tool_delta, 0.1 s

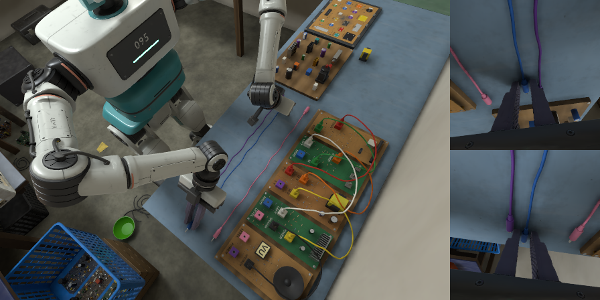R -172 729 132, -35 82 -45, 80 0 -61, 18. L 143 729 547, 35 82 45, -80 0 60, 18. Base. Camera 745, -9 89 45, 100 10 0

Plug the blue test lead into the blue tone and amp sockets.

R500500500500500500482 L500500500499500501482 B500500500
